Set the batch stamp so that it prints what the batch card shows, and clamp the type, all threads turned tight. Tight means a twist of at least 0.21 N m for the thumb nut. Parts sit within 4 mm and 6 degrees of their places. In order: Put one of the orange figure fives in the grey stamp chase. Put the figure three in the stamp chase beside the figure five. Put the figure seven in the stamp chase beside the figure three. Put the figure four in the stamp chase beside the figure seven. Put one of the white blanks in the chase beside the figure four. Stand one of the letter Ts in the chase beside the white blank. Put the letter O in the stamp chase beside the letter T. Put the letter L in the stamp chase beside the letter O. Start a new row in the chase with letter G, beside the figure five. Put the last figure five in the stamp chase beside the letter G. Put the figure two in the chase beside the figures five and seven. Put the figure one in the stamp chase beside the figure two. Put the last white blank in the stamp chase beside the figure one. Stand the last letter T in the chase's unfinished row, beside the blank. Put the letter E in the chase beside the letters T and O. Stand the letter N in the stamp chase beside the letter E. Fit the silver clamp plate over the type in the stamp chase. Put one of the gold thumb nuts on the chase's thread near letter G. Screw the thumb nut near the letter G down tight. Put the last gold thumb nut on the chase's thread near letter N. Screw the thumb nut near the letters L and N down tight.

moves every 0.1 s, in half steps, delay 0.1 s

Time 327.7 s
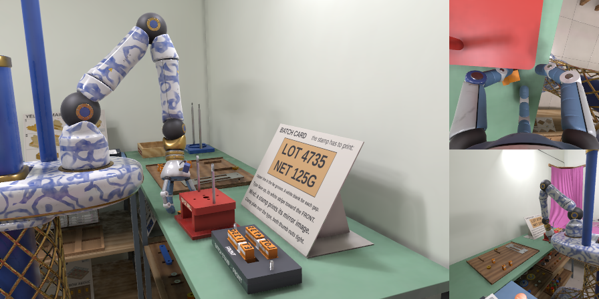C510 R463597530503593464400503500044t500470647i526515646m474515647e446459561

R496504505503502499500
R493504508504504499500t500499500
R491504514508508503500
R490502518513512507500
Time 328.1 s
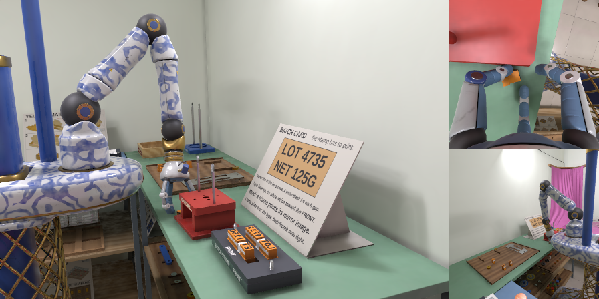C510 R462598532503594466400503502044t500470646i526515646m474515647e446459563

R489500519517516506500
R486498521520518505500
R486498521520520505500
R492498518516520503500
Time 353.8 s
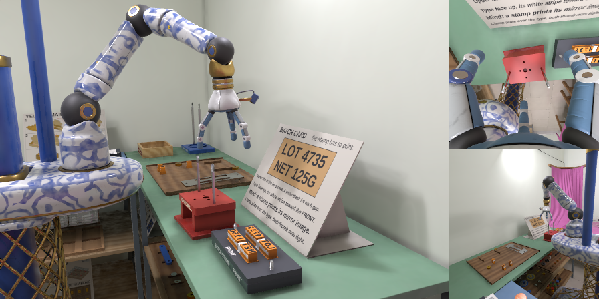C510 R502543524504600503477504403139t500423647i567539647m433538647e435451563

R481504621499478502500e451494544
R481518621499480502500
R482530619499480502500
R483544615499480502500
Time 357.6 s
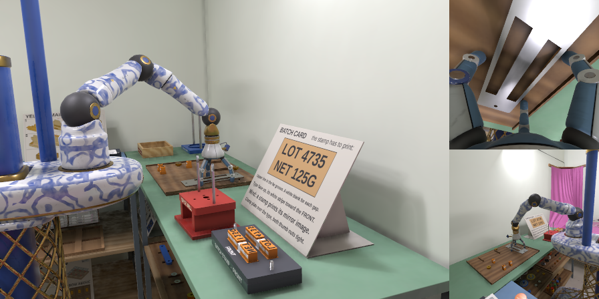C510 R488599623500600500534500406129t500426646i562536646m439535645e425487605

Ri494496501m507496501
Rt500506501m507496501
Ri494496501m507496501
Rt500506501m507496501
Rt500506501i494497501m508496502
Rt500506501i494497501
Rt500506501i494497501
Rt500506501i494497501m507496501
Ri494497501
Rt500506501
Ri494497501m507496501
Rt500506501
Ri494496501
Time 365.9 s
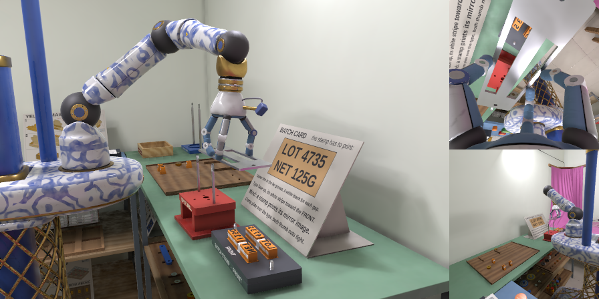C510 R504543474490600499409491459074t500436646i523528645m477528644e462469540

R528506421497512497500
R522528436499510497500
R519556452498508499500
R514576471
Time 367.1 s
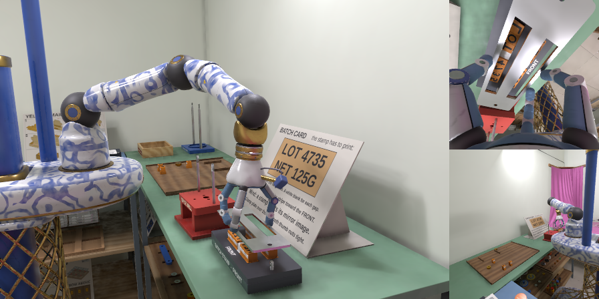C510 R512580452490600498405490469074t500436646i523528645m477528644e475495518

hold
hold
hold
R502506501
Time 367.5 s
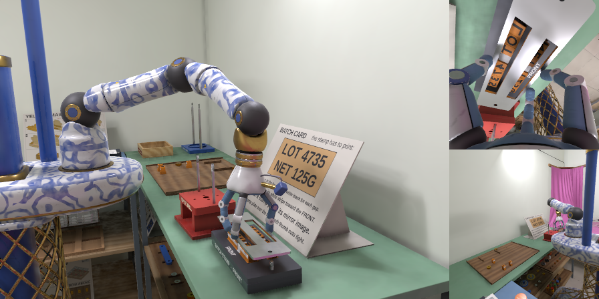C510 R512583452491600498405491469074t500436646i523528645m477528644e475496518

R506512502
R504510501
hold
hold
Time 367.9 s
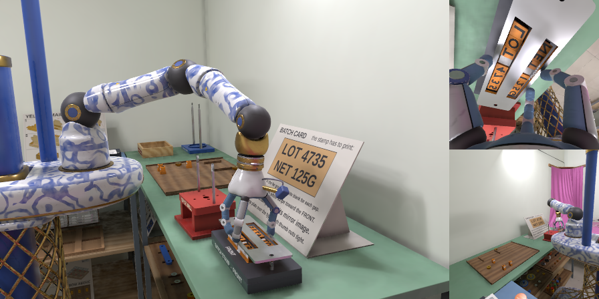C510 R512585453491600498405491469074t500436646i523528645m477528644e475497518

hold
R501500503
R501502503
R499502502503500499500
R500502500
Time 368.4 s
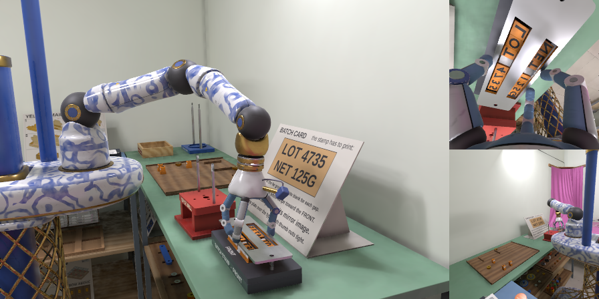C510 R512585453491600499405491469074t500436646i523528645m477528644e475497518

R500504500500500500500
R500506500
R500508500
R500512500
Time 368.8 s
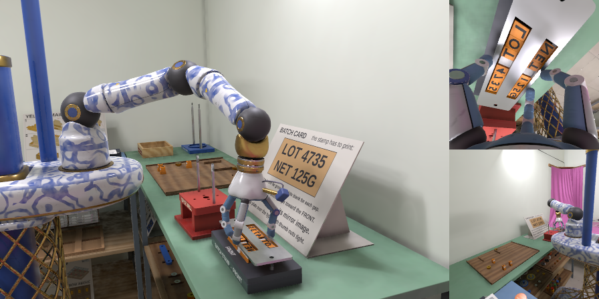C510 R512586453491600499405491469074t500436646i523528644m477528644e476498518

R500512500
Ri492480496
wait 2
R498502499
R498494499
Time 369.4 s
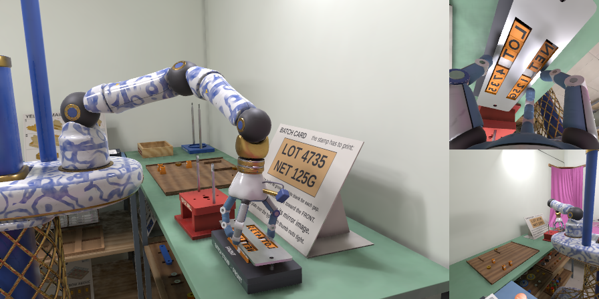C510 R512586453490600498405490469074t500436646i522528644m478528644e476498518

R500490500
R499486502t500534497i493479495m509479495
hold
R500496500
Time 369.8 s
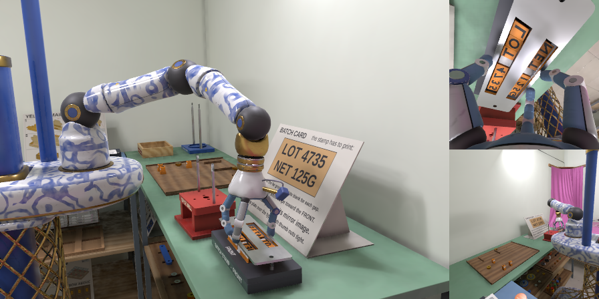C510 R512585453491600499405491469074t500436646i521528644m478528644e475497518

hold
hold
R498502499499500497500
R498504499
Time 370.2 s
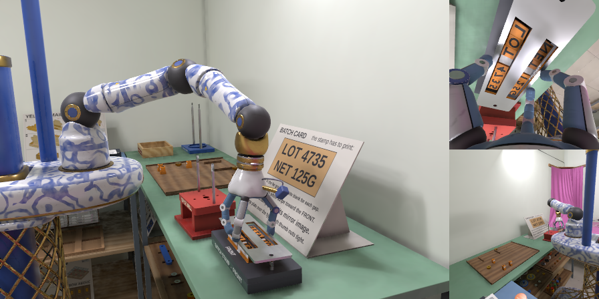C510 R512585453491600499405491469074t500436646i522528644m478528644e475497518

R500502500499500497500
R500502500
R500504500
R500508500e504512501
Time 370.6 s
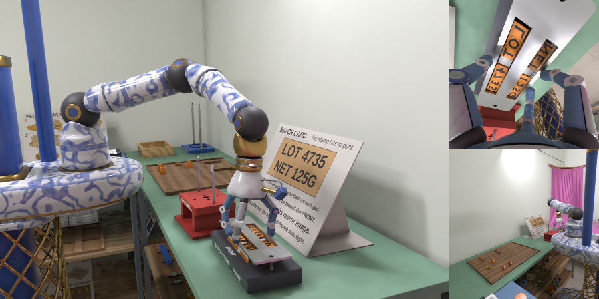C510 R512586453492600498405492469074t500436646i522528644m478528644e475496519

R500510500
R500510500
R498504499i493478495m508478494
Ri492480495m509480494
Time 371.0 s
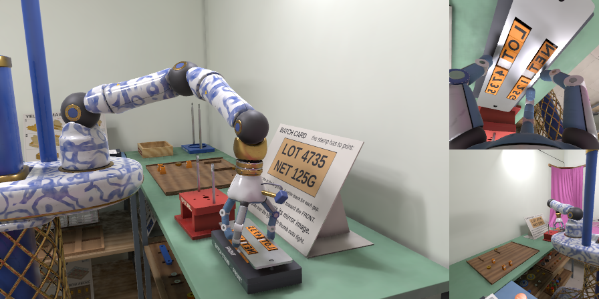C510 R512588453492600498405492469073t500436646i522528644m479528644e476498519

hold
hold
R500500500
R500502500
R500506500
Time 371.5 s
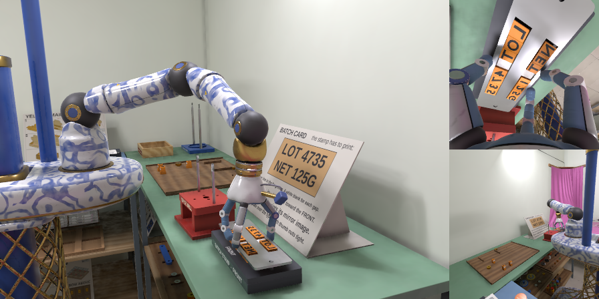C510 R512588453492600498405492469073t500436646i522528644m479528644e476499519

R500508500
R500508500
R500508500
hold
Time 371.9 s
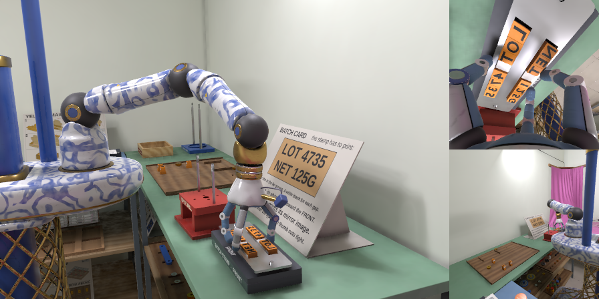C510 R512590453492600498405492469073t500436646i522528644m479528644e476500519

hold
R500502500t500526500i491488496m509487496
Rt500509501i498495499m502495499
Rt500499500i501500500m499500500
Rt500498500i502500500m498500500
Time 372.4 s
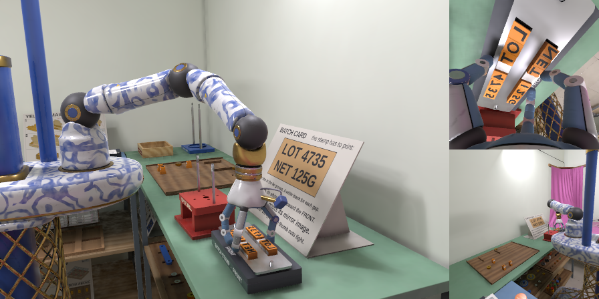C510 R512590453493600498405493469074t500436646i521529644m479529644e476499518

Rt500497500i503501500m497500500
Rt500497500i503501500m497501500
Rt500495500i508502501m492502501
Rt500490500i520503502m480503502
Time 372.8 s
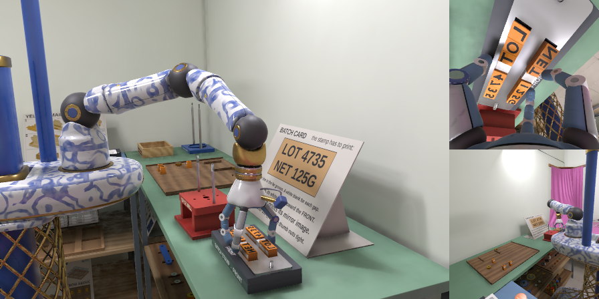C510 R512590453493600498405493469079t500434646i524529644m476529644e476500518

Rt500486499i528505502m472506502
Rt500481498i529506501m471506501
Rt500488499i524507500m475507500
Rt500496500i516505499m483505499
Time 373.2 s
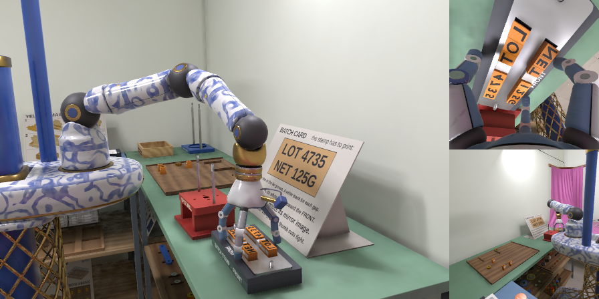C510 R512591453493600498405493469132t500414644i558536647m443536647e476500518

Rt500503502
Rm496501500
Rt500503501
Ri501500500
hold
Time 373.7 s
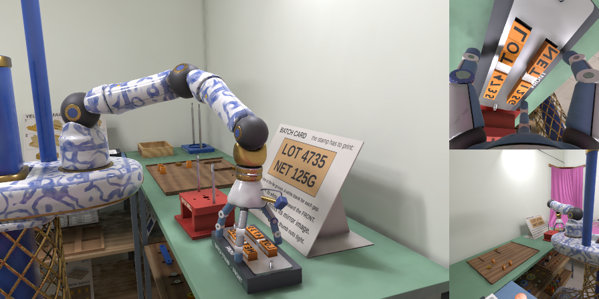C510 R512591453493600498405492469142t500417646i566538646m433539647e476500518

hold
R500482500
R499464502500498500500t500502501i497498500m502499500
R500458511502492501500i492495500m507496500
R503460522502482501500t500501500i489494500m510494500
